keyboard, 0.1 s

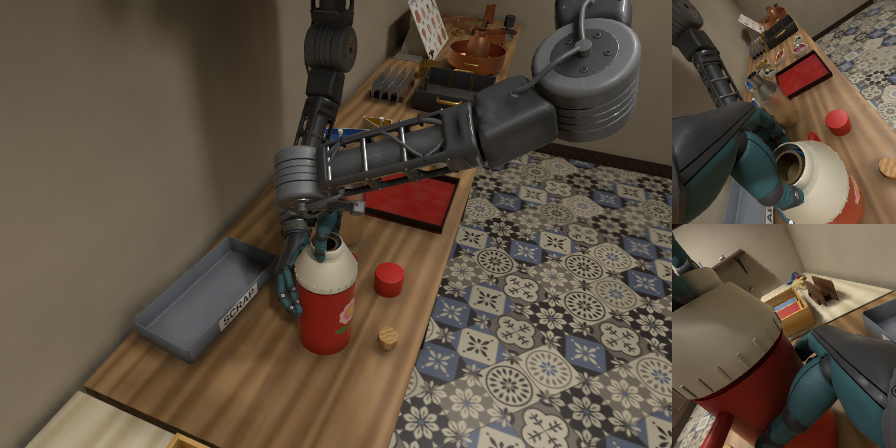R -19 693 635, 63 47 -61, -69 -1 -72, 96, tips 15 -14 122, 21 103 125, 4 101 126, -12 97 123. L -3 547 625, 0 100 -1, -20 -1 -98, 54, tips 14 -11 125, 24 -80 126, 6 -80 126, -10 -41 57. Base. Camera 802, 2 63 78, 100 -3 0

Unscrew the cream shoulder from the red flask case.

R> x10 L> f1 q12 x15 thumb 0 -3 -1 index 0 1 -1
